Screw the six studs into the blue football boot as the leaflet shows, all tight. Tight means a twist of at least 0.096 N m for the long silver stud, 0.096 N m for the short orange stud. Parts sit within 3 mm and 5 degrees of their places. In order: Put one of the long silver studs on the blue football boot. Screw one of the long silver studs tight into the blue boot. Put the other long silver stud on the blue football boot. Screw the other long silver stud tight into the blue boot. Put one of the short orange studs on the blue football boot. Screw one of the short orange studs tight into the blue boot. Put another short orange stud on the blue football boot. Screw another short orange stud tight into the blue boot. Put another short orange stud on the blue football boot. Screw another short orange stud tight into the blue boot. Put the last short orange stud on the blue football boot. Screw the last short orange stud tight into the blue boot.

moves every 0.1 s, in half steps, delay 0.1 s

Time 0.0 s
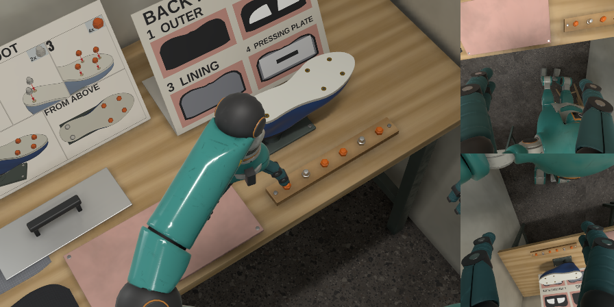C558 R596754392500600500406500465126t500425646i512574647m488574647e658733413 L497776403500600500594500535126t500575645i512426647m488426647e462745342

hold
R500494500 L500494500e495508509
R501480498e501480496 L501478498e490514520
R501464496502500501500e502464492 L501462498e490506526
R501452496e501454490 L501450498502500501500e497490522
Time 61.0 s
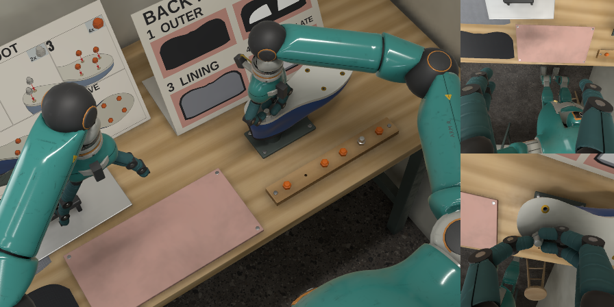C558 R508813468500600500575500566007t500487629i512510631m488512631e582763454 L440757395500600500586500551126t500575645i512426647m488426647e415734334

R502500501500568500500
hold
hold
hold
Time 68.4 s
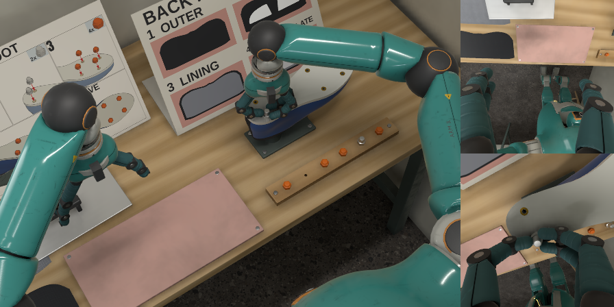C558 R508813468500600500598500518007t500486629i512509631m488511632e582762454 L440758396500600500586500551126t500575645i512426647m488426647e415734334

Rt500503499i500497499m500496498
R500500500500498500500t500501499i500499499m500499499
R500500500500496500500t500499500i500501500m500501500
R500500500500492500500t500498500i500502500m500502500
R500500500500480500500t500496500i500504500m500504500
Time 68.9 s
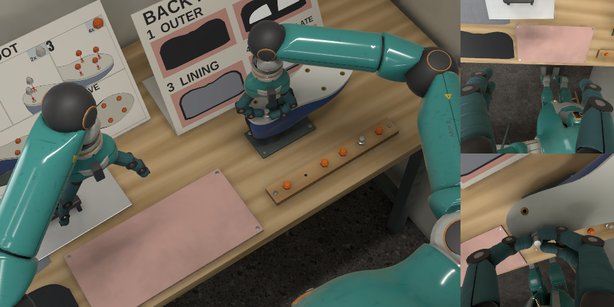C558 R508813468500600500598500520008t500485629i512509631m488511632e582762454 L440758396500600500586500551126t500575645i512426647m488426647e415734334

R500500500500442500500t500495500i500506500m500506500
R500500500500406500500i500508500m500506499
R500502500500388500500t500499500i500506500
R501500498500384500500e500500500
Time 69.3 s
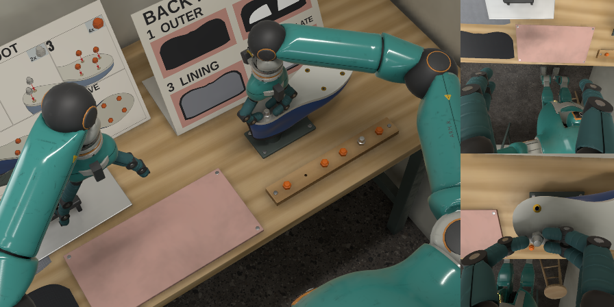C558 R508813468500600500576500565019t500480629i512516631m488517631e581763454 L440758396500600500586500551126t500575645i512426647m488426647e415734334

R501500498500384500500
R500500500500384500500
R500500500500382500500
R502500501500382500500e502500501
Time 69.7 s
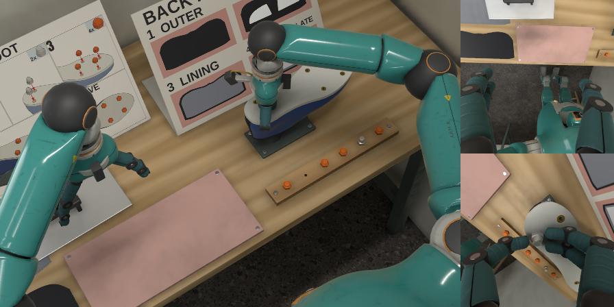C558 R508813468500600500498500600020t500481629i512518631m488518631e581764454 L440758396500600500586500551126t500575645i512426647m488426647e415734334

R502500501500384500500
R500500500500384500500
R500500500500384500500
R502500501500384500500e500500500
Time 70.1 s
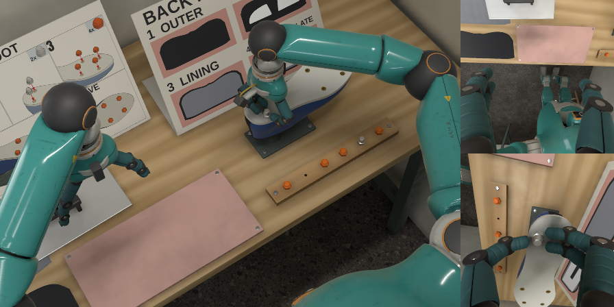C558 R508813468500600500422500563020t500481629i512518631m488519631e581765454 L440757395500600500586500551126t500575645i512426647m488426647e415734334

R499500502500382500500
R499500502500384500500
R500502500500384500500
R500500500500384500500e500498500
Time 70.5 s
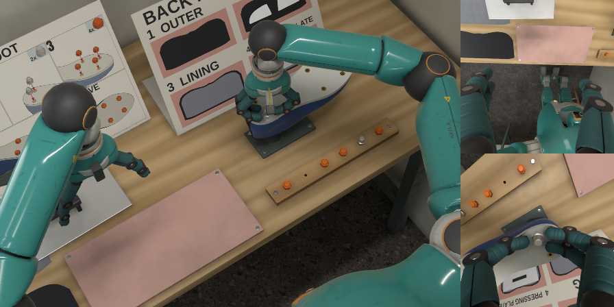C558 R509813469500600500402500480020t500481629i512518631m488519631e581766455 L440758396500600500586500551126t500575645i512426647m488426647e415734334

R500500500500384500500
R499498502500384500500
R497500501500382500500
R498500499500382500500e500502500
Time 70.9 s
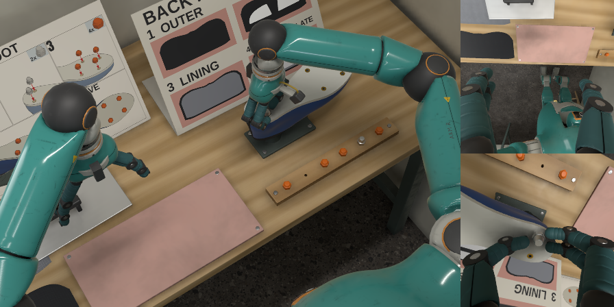C558 R508813469500600500452500412020t500481629i512518631m488519631e581766455 L440758395500600500586500551126t500575645i512426647m488426647e415734334

R500500500500384500500
R500500500500384500500
R500502500500384500500e498496499
R500500500502392501500
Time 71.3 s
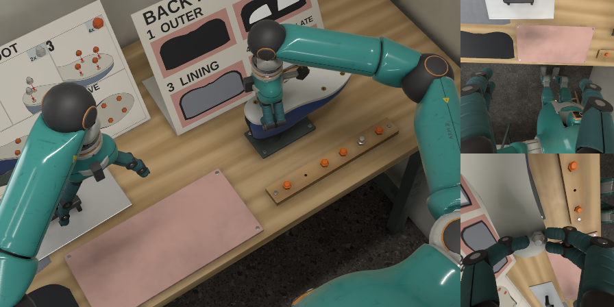C558 R508813469500600500537499407020t500481629i512518631m488519631e581767455 L440757395500600500586500551126t500575645i512426647m488426647e415734334

R500498500502432501500
R500502500500476500500
hold
hold
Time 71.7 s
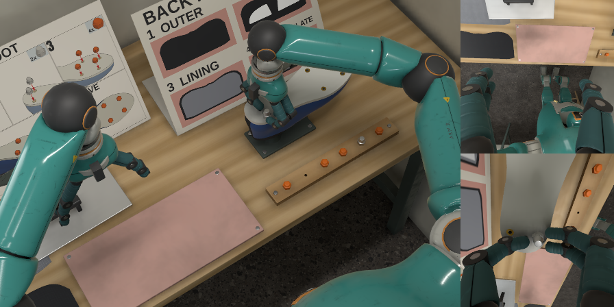C558 R508813469500600500572500430020t500481629i512518631m488519631e581767455 L440758396500600500586500551126t500575645i512426647m488426647e415734334

R500500500500492500500t500505500i500495500m500495500
R500500500500482500500t500506500
Ri500495500m500494500
Rt500503500i500495500m500494500
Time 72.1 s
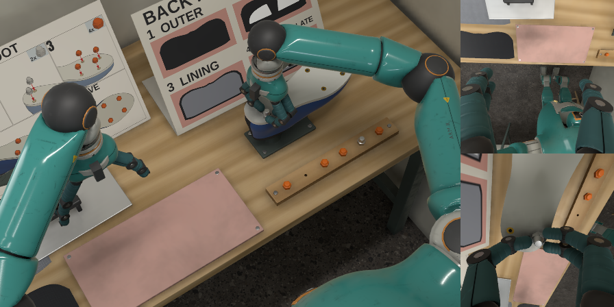C558 R508813469500600500576500435014t500484629i512515631m488515631e581767455 L440758396500600500586500551126t500575645i512426647m488426647e415734334

Rt500503500i500495500m500494500
Rt500498500i500495500m500494499
R499500502500502500500i500495500m500493499
R499500502500506500500i500500499m500493498
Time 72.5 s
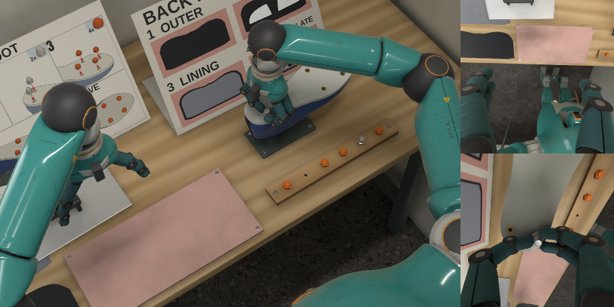C558 R508813469500600500577500436007t500486630i512510631m488512632e581767455 L440757395500600500586500551126t500575645i512426647m488426647e415734334

R497502503500510500500t500503498i500498498m500496497
R497502503500518500500t500508496i500494496m500493495
R499500504500554500500t500512493i500490494m500489492
R499500504500592500500t500512493i500489494m500488492
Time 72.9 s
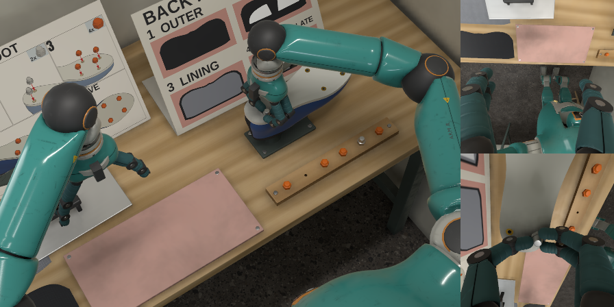C558 R508813468500600500568500427007t500486629i512510631m488511632e581767455 L440757395500600500586500551126t500575645i512426647m488426647e415734334

R499500502500608500500t500512493m500487492e500494500
R499500502500610500500
R499500502500612500500i500488493
R499500502500612500500
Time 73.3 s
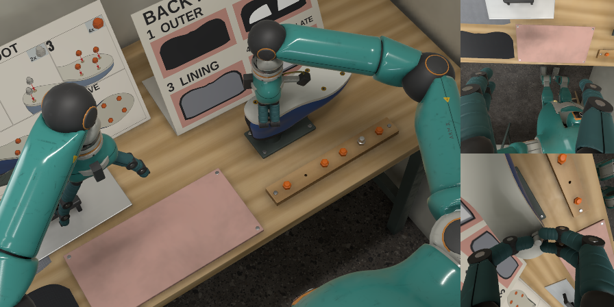C558 R508813468500600500496500400006t500487629i512510631m488511632e581766455 L440758395500600500586500551126t500575645i512426647m488426647e415734334

R499500502500612500500e500496500
R499500502500612500500
R499500502500612500500
R499500502500612500500e503492499
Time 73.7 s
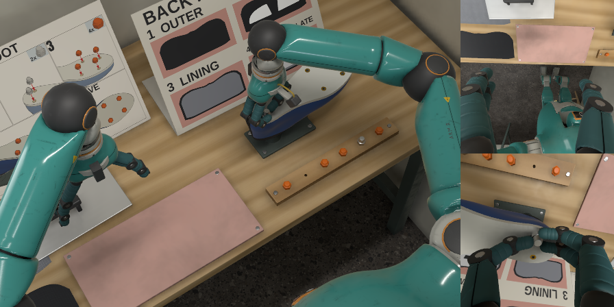C558 R508813468501600500424500435006t500487629i512510631m488511632e581766455 L440758395500600500586500551126t500575645i512426647m488426647e415734334

R499500502500612500500
R499500502500612500500
R499500502500612500500
R499500502500612500500
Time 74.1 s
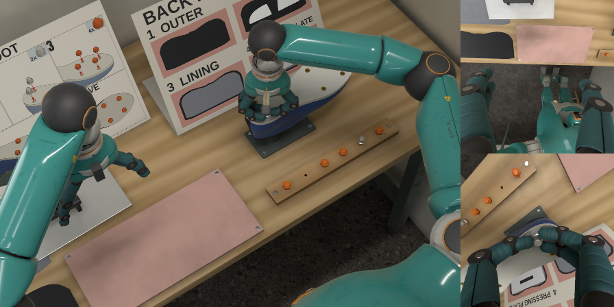C558 R508813468500600500400500502006t500487629i512510631m488511632e581765454 L440758395500600500586500551126t500575645i512426647m488426647e415734334

R499500502500614500500e500494500
R499500502500612500500
R499500502500612500500
R499500502500610500500
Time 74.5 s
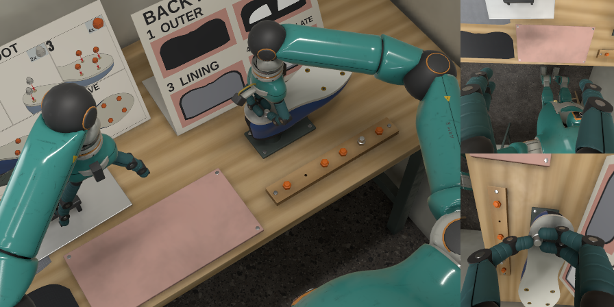C558 R508813468500600500443501582006t500487629i512510631m488511632e581765454 L440758395500600500586500551126t500575645i512426647m488426647e415734334

R499500502500592500500e503492499
R499500502500576500500
R499500502500568500500
R499500502500566500500
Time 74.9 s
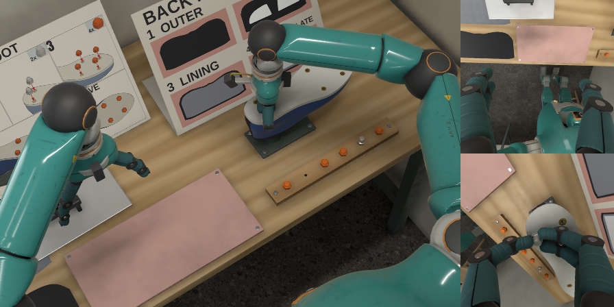C558 R508813468500600500504500600006t500486629i512509631m488511632e581764454 L440757395500600500586500551126t500575645i512426647m488426647e415734334

R499500502500566500500
R499500502500562500500
R501502503500540500500i500492494
hold
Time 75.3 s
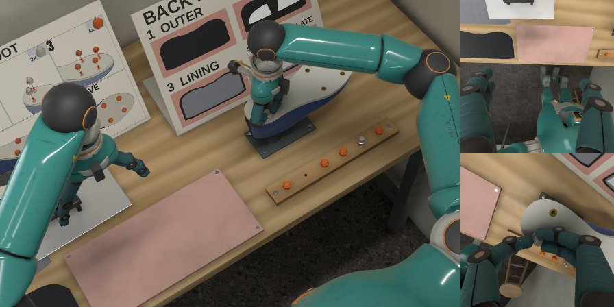C558 R508813468500600500544500590006t500486630i512506630m488512633e581764454 L440758395500600500586500551126t500575645i512426647m488426647e415734334

Rt500513491i500495496m500485491
hold
Rt500510493i500496497m500488493
Rt500504498i500499499m500496498
R502500501t500499500i500501500m500501500
Rt500498500i500503500m500502500
Rt500496500i500504500m500504500
Rt500495500i500506500m500505500
Rt500495500i500514501m500506499
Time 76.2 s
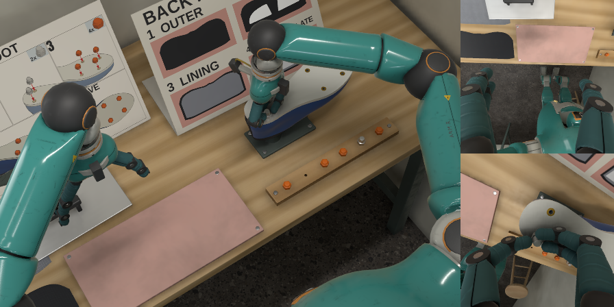C558 R508813468500600500550500587008t500485630i512506629m488513633e581764454 L440758396500600500586500551126t500575645i512426647m488426647e415734334

Rt500498500i500515502
Rm500502499
Ri500503500m500500499
Ri500498500
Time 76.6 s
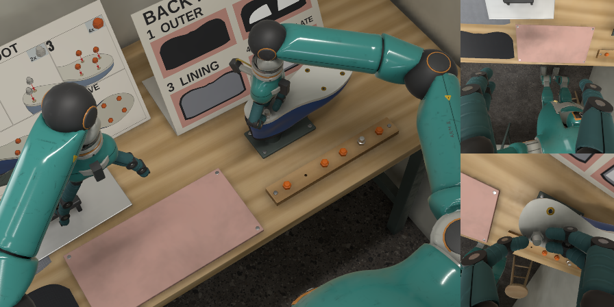C558 R508813468500600500550500587023t500480630i512520631m488519632e581764454 L440758396500600500586500551126t500575645i512426647m488426647e415734334

R500498500
R500494500
R500486500
R500482500
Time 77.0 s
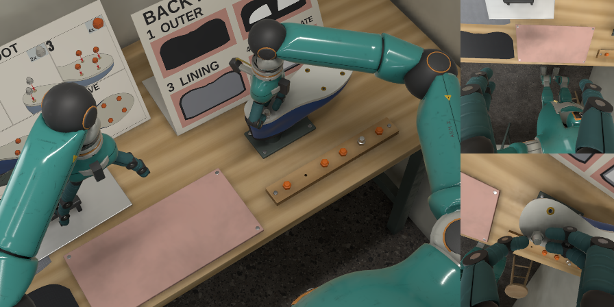C558 R508812468500600500550500587021t500480630i512519631m488519631e581764454 L440758396500600500586500551126t500575645i512426647m488426647e415734334

R500486500
hold
hold
hold
R502482501
